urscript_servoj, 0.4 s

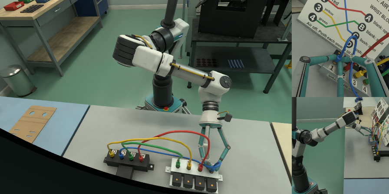R joints -30 135 38 106 -128 80 15, 720 -458 71, 57 -68 -46, -74 -67 8, 6, tips 0 -18 199, 3 3 195, -6 3 197. Torso joints 164. Base. Camera 814 -771 712, -58 42 -70, 65 76 -8
servoj([-0.5261, 2.3502, 0.6548, 1.8421, -2.2363, 1.4046, 0.2643])
rq_move(246)
set_thumb([0.000, -0.018, 0.199])
set_index([0.003, 0.003, 0.195])
set_middle([-0.006, 0.003, 0.197])
set_torso([0.164])
set_base([0.000, 0.000, 0.0000])

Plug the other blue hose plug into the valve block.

servoj([-0.5448, 2.3522, 0.6499, 1.8338, -2.2350, 1.3952, 0.2673])
rq_move(196)
set_thumb([0.000, 0.018, 0.184])
set_index([-0.026, -0.015, 0.177])
set_middle([0.027, -0.015, 0.177])
set_torso([0.163])
set_base([0.000, 0.000, -0.0001])
